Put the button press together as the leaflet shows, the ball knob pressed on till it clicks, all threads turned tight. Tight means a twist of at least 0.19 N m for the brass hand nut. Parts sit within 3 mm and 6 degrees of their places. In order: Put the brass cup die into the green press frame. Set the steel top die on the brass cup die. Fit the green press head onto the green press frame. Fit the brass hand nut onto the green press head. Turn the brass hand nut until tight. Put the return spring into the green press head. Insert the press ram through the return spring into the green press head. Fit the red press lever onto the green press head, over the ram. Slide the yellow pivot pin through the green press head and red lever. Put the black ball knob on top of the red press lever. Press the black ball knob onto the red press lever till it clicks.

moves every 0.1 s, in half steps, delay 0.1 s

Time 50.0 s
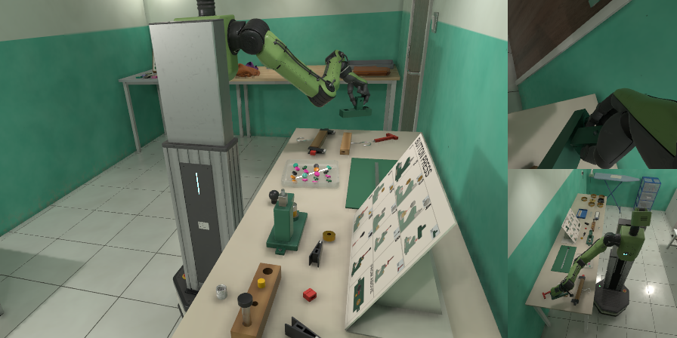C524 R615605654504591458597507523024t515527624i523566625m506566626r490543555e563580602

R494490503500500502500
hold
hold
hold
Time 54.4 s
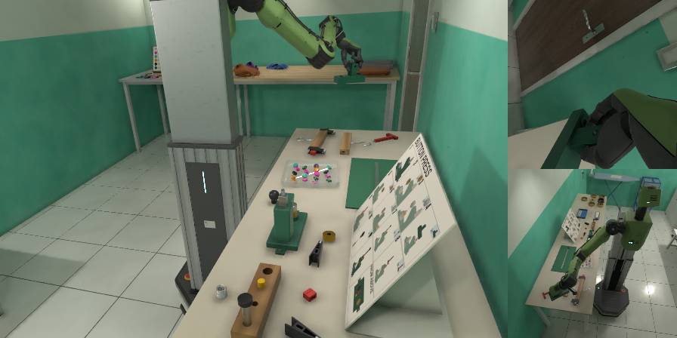C524 R610570670507591459595507532024t515527624i524566625m508566625r490543555e563545614

hold
hold
hold
hold
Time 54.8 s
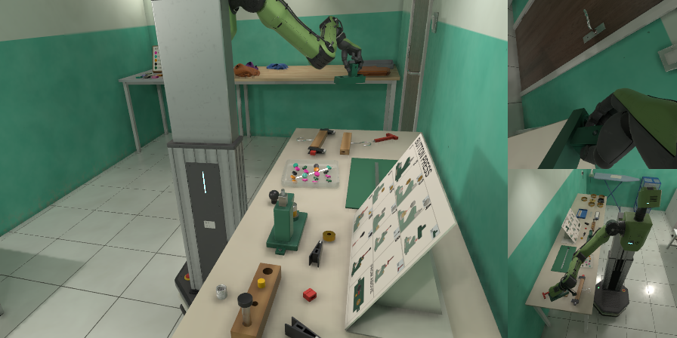C524 R611570671507591459595507532024t515527624i524566625m508566625r490543555e563545615

hold
hold
R496492504
hold
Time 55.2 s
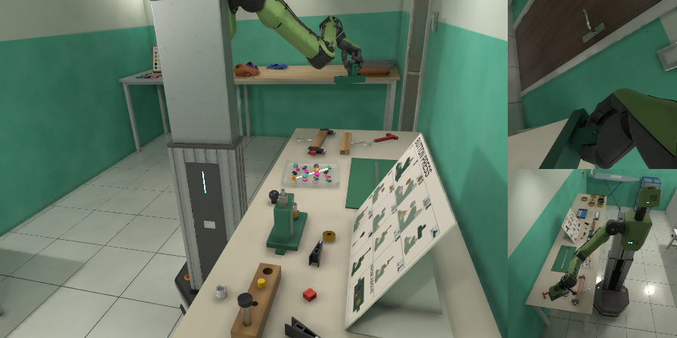C524 R611570671507591459595507532024t515527624i524566625m508566625r490543555e563545615

hold
R501504490500496496500
R506524481501492492500
R516548462499486486500
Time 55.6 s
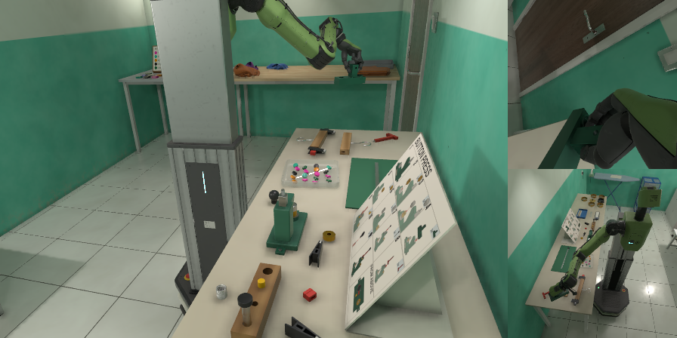C524 R612573669511591459594504534024t516527624i524566625m508566625r490543555e563546611

R523562445498480482500
R527568429494474481500
R530564420492472483500
R532558418489472487500
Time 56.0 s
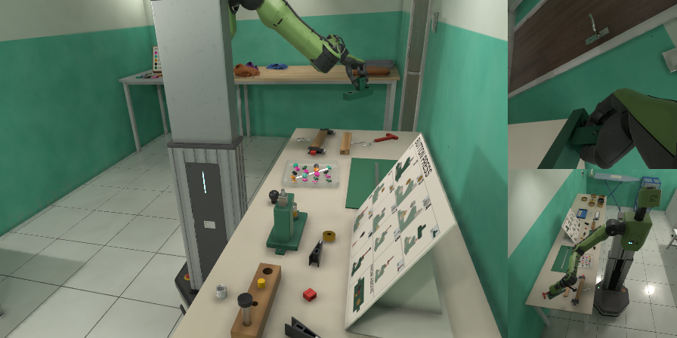C524 R619588655529586459587494550024t516527624i524566625m508566625r490543555e565544590

R532554418487472489500
R531550414485470493500
R533546410483470496500
R533540406486472499500
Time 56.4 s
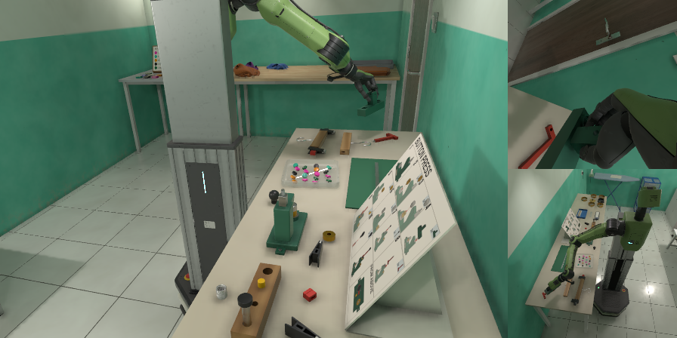C524 R628600637544580458574495567024t516527624i524566625m508566625r490543555e568534574

R530536404486472503500
R524534405489474507500
R517532410493478513500
R507532415498484518500
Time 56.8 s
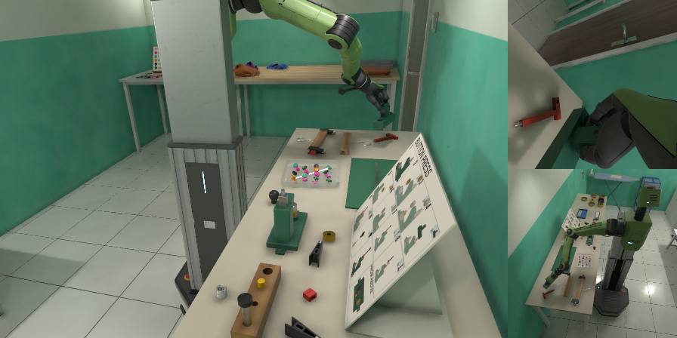C524 R635608618548579462559503580024t516527624i524566625m508566625r490543555e573519566

R498534420502490522500
R489538431508496523500
R484538445512500521500
R487532469509498513500
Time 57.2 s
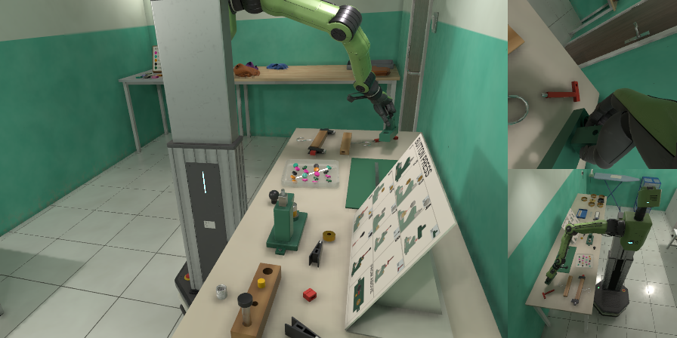C524 R634618603537588469555507584024t516527624i524566625m508566625r490543555e572517562

R493522491504496504500
R496516500502496498500
R496514502500496498500
R496512502
